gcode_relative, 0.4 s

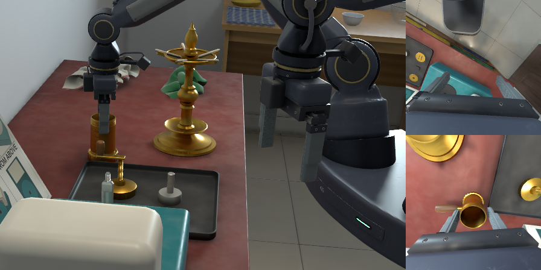R 503 -492 92, 0 0 -100, 22 98 0, 65. L 417 156 281, 0 0 -100, 0 100 0, 110. Base. Camera 892 903 656, -39 -84 -37, -92 39 7

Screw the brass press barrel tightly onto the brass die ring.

T1 G91 G1 X-0.6 Y0.1 Z-0.8 A0.1 B0.0 C50.5 S65.0
